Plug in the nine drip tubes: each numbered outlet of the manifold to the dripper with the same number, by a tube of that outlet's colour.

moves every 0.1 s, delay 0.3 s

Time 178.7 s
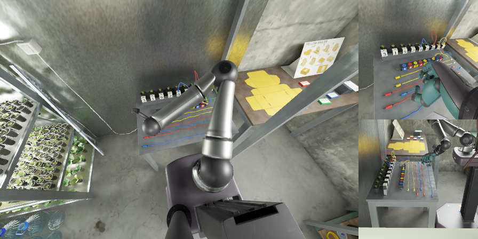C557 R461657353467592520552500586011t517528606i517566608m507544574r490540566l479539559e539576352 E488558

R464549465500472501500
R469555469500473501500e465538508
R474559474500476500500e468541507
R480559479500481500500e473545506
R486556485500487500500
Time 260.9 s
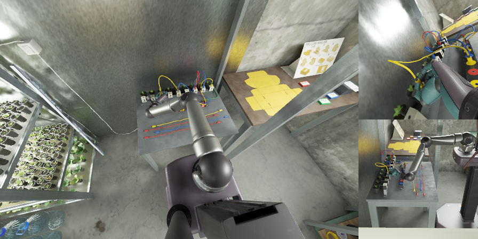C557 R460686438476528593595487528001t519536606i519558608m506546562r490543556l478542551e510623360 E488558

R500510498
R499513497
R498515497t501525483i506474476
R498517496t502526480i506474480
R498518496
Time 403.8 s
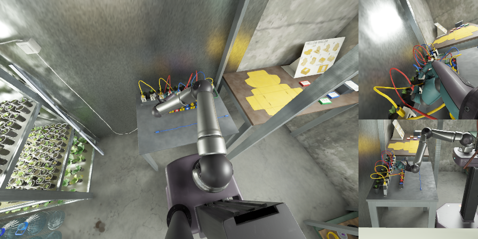C557 R479676429485538591596482523011t518528607i517566608m507543572r490541561l478539556e524605361 E488558

R489450451486471495500
R485460446487471493500
R482470442487471492500
R480482438488471491500
R479493437488471491500e515465470
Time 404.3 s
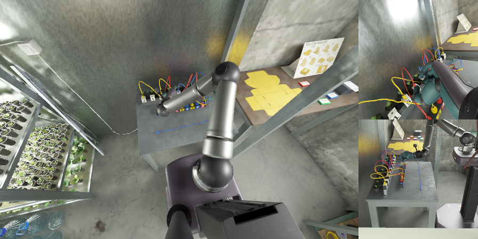C557 R475655409457555571580487559011t517528607i517566608m507543574r490540566l479540559e541577352 E488558

R479504438489471490500e510476478
R480514440490471489500
R481525445491471488500
R482535449492471488500
R483544457493471487500
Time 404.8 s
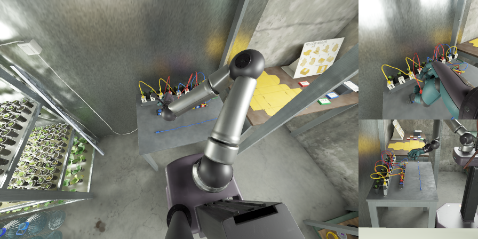C557 R467650386443570543553491584011t517528607i517566608m507543574r490540566l479540559e548559339 E488558

R486551463494471487500
R488557470496471486500e487531525
R490561475497471486500e485536527
R491565479498474487500e483543530
R493566483499478489500e482547530
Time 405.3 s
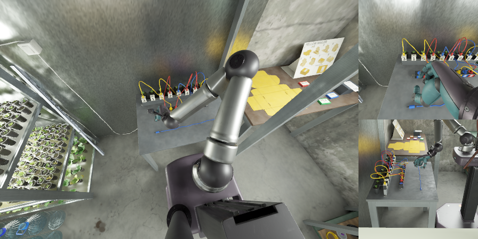C557 R458666365446584509511496599011t517528607i517566608m507543574r490540566l479540559e545561341 E488558

R495562487500484492500e483549527
R497553490500489495500e485547521
R499540493e491538515
R500528496e495528510
R500517498e497520506
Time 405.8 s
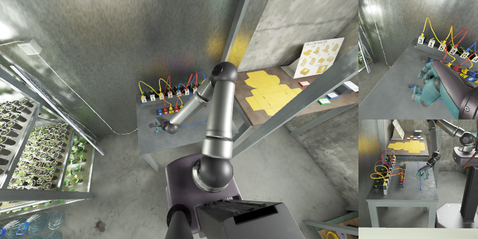C557 R455692357460591491478500598011t517528607i517566608m507543574r490540566l479540559e539578353 E488558

R500510499e499512504
R501506499e499508502
R501504500e498505501
Re500503501
hold
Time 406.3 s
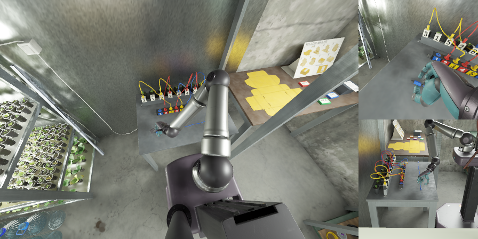C557 R455702355461592490475500597011t517528607i517566608m507543574r490540566l479540559e537589357 E488558

hold
hold
hold
R500507505500500499500
R500514511
R500521513
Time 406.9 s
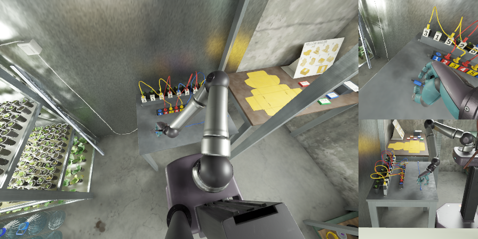C557 R455703355461592490475500597011t517528607i517566608m507543574r490540566l479540559e537590358 E488558

R501523511
R501522506
R501519502
R501514501
R501511500
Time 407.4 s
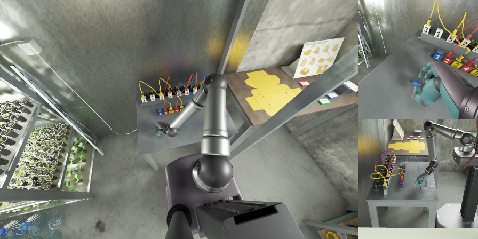C557 R455710359462592490475501597011t517528607i517566608m507543574r490540566l479540559e536594359 E488558

Re502509501
hold
hold
hold
Rt500505500i501495500
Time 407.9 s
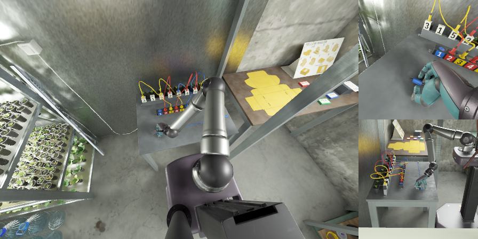C557 R455714360462592490475500597011t518528606i517566608m507543574r490540566l479540559e536600360 E488558

hold
hold
Ri500495500
hold
Rt499502501i500496501
Rt499499500i500499500
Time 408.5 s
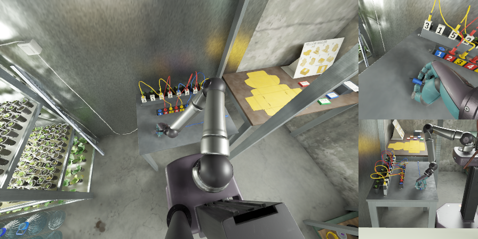C557 R455714360462592490475500597005t518532606i518561607m507543574r490540566l479540559e537601360 E488558

Rt500503498i501497498m500500498r500500498l500500499
Rt500507496i501494496m500500497r500500497l500500497
R501501498t500508496i501493496m500500497
Rt500508497i501492497m500500497r500500497
Rm500500497r500500497l501501498
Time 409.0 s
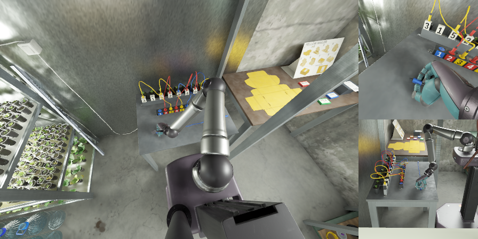C557 R455714360462592490475500597003t518532606i518558607m507543574r490540566l479540559e537601360 E488558

Rm500500497l501501498
Rm500500497r500500497l501501498
Rm500500497l500500498
Rm500500497r500501497l500500498
hold
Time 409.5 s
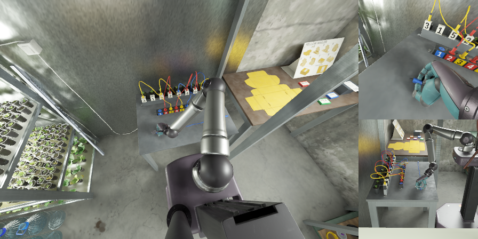C557 R455715360462592490475500597001t518535605i519557607m507543569r490540561l479540555e537601360 E488558

R501498498i502492496m500501497r500501498l500501498
R501495498
R501492499
R500489499t501504498i500494498m500501499r499501499
R500490500t501502499i500496499
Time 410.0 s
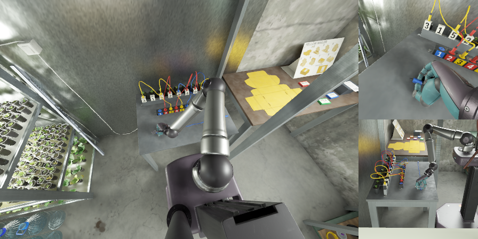C557 R455714360462592490475500597001t518535605i519557607m507544564r490541557l479541552e537601360 E488558

Rr499502499
R500496499m500500501r500501500
R501498499
hold
hold
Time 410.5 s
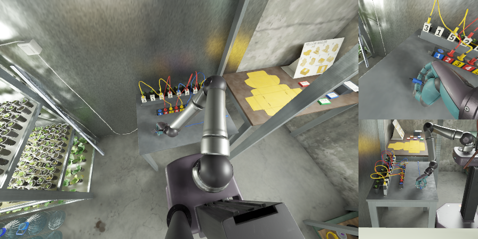C557 R455711360462592490475500597002t518534606i519558608m507545563r490543556l478542551e537597359 E488558

hold
R503489500501500499500t500504499i500494497r500500501l500500501
R505477500503500497500t500508496i501490494m500499501
R506465502509499492500t501512494i502487492
R506460503515499487500m499500500r500500499l500500499e466449486
R504461505519500481500t502514493i502487492m500501499e452449483
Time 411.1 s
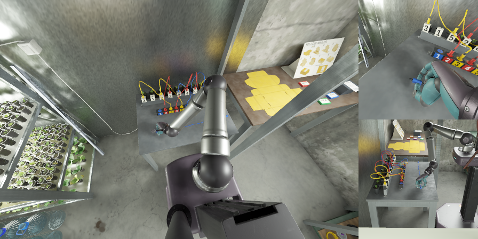C557 R455710360463592490475500597002t518534606i518557608m507545564r490543557l478542552e537597359 E488558

R502465508521501478500t502516492i500486491
R500470512521502476500t503519490i500483489m500500499
R499474517521503475500t504521488i502481487
R498478522519504474500t504523485i504479484
R496482526517505473500t505525482i505477481
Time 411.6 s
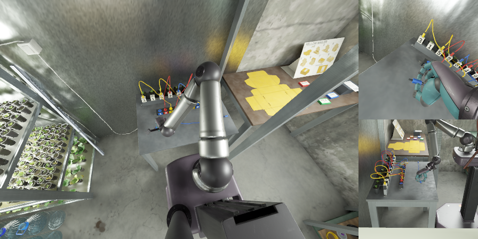C557 R458695363483598510473486595001t517535606i520556607m507545563r490542556l478542551e524578355 E488558

R494486529514506471500t505527480i506475479e453497484
R493489531512506470500
R492493532511506470500
R493495533510506470500t503524484i506476482r500501499
R492497533508506470500
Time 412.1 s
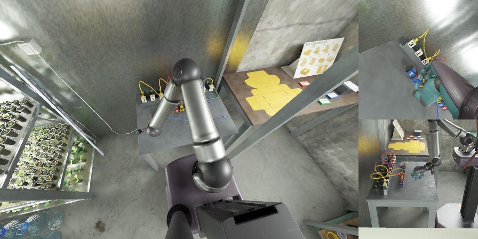C557 R458688374521592532471474592000t519536605i519557607m506545563r490542556l478542551e502570347 E488558

R493499533506505469500t502520488i505480486m500500499l500501499
R494500533503504468500t502522486i505478484
R495502532501503468500t503524483i506476481l501500500
R496502532500502468500t503527481i506474479
R498504533499502469500
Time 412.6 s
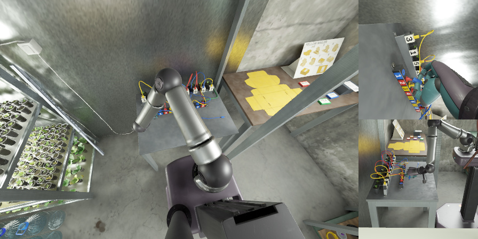C557 R457686388559571538468478592000t519536606i518557608m506545562r490543555l478542551e486577344 E488558

R504509534498501471500m500500501
R509515532497500476500
R510520524498499484500
R509521514t503525483i506475480
R505518505500499497500t503521486i505478483m500501499l500500499
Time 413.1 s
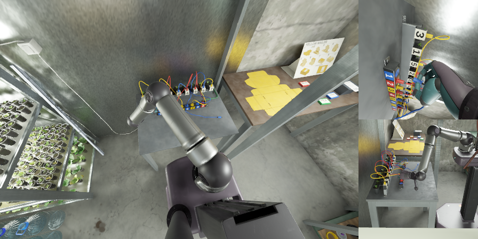C557 R457686400583544535465493593000t519536606i519557608m506545562r490543555l478542551e475591342 E488558

R503514501t502517490i504481487m500501498r499501498l500501499
R502509500t501513493i503485491
R501506500t501512494i503486492r499500500
Rm500500501r500500501l500499501
R501501499
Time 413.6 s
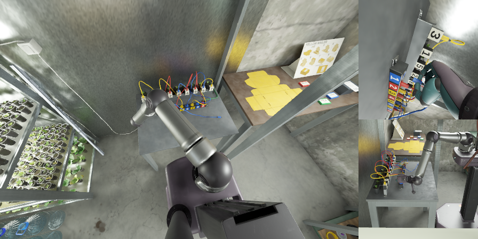C557 R460693406588532534464500593000t519536606i519557608m506546562r490544555l478542550e473601343 E488558

hold
hold
hold
hold
hold
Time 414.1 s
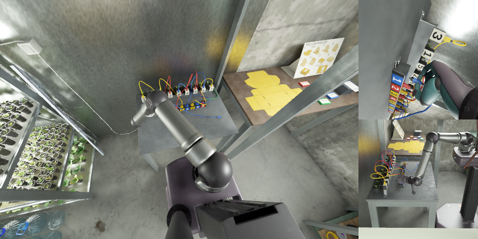C557 R460695406588532535463500593001t519535606i518557608m506546562r490544555l477542550e473603343 E488558

R501501499499500500500
R502502499499500499500
R502504499
R502504500499500499500
R501504500
R501504500
R501505499
R501505499
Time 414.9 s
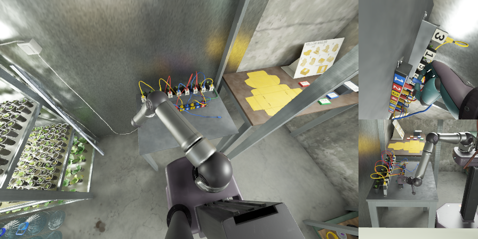C557 R460696406588532534463502593001t519535606i518557608m506546562r490544555l477542551e473604343 E488558

R501505499
R501505498i503486491m500499500l501500500
R502506498t502516491i504484489r500499500
R502507498t502519489i504482487
R502507497t503521487i505479484
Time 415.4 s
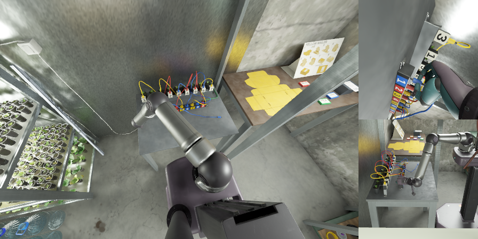C557 R460698406589532534464502593001t518535606i518557608m506546562r490544555l477542551e472605344 E488558

R501506497t504524485i506477482
Rt504526482i506475479
Rt505527481i507474478
hold
hold
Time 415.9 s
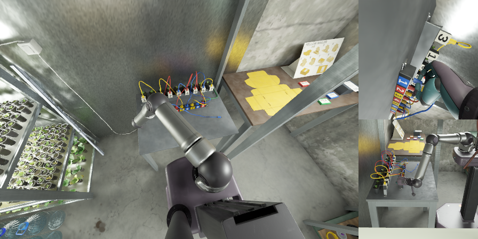C557 R460699406589532534464501593000t518536606i518557608m506545562r490543555l478542550e472607344 E488558

R501504497502500503500
R501505496504500506500
R502507495505499507500
R502509495
R502511495
R502513495499500500500
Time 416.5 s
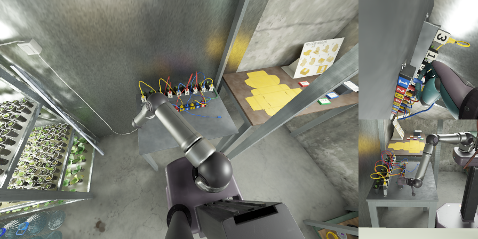C557 R460700406587534535464497593000t517536606i518557608m506545562r490543555l478542550e472607344 E488558

R503515494
R503516494
R503515494
hold
hold
